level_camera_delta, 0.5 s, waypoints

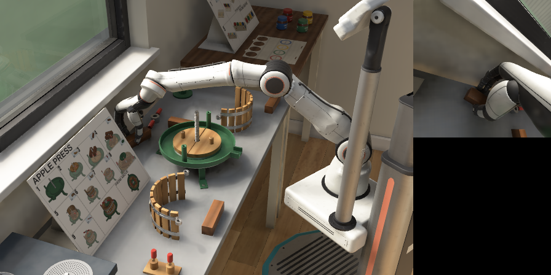R -292 1102 1662, 0 100 0, -77 0 64, 47, tips 21 32 177, 33 101 178, 9 101 178, -14 57 94, -30 55 85. Base. Camera 1148, 0 56 83, 100 0 0

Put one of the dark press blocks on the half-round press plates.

R499512500500500500485t500508499i500495499m500495499r500500498l500500499 B500500500
